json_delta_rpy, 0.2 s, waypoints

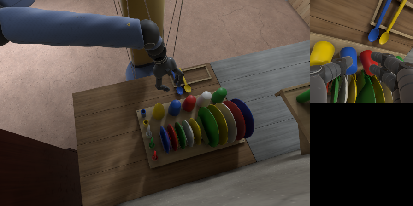R 610 -85 159, 25 27 -93, -22 95 22, 35, tips 0 -29 177, 15 29 179, -15 28 178. Base. Camera 984 -314 927, -37 14 -92, 33 94 1

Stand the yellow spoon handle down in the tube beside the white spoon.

{"arm": {"position": {"x": -17.1, "y": 30.6, "z": -8.8}, "rotation": {"roll": -5.8, "pitch": 8.1, "yaw": -5.4}, "index": {"index_x": 0.0, "index_y": 0.1, "index_z": -0.1}, "middle": {"middle_x": 0.0, "middle_y": -0.6, "middle_z": 0.7}}}
